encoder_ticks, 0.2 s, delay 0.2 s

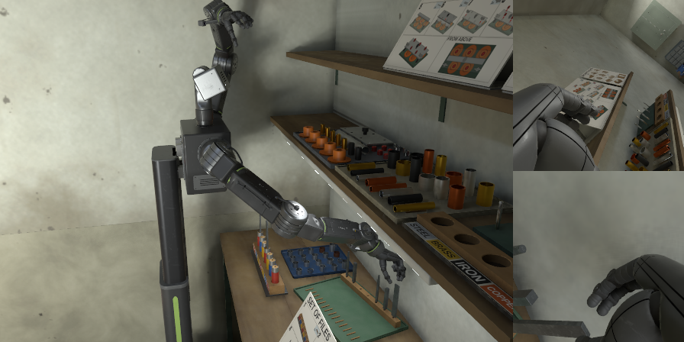R joints 49 42 -66 60 23 -40 21, 643 -403 976, 10 -49 -87, 98 20 0, 27, tips 12 19 104, 20 59 105, 6 59 105, -8 34 55, -18 33 50. L joints 157 21 -63 81 124 -65 25, 181 -84 1789, 30 -53 -80, -18 79 -59, 81, tips 13 10 103, 18 -89 104, 3 -90 105, -11 -90 102, -24 -88 86. Torso joints 939. Base. Camera -72 -1580 1816, 19 93 -32, 98 -20 -2
2603,2522,1294,2729,2308,1593,2283,27,12,19,104,20,59,105,6,59,105,-8,34,55,-18,33,50,3830,2290,1335,2969,3463,1313,2330,81,13,10,103,18,-89,104,3,-90,105,-11,-90,102,-24,-88,86,939,0,0,2048

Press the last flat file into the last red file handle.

2590,2480,1293,2626,2295,1665,2276,16,12,25,104,20,53,105,6,52,105,-8,34,55,-18,33,50,3830,2290,1335,2969,3463,1314,2330,81,13,10,103,18,-89,104,3,-90,105,-11,-90,102,-24,-88,86,939,0,0,2048
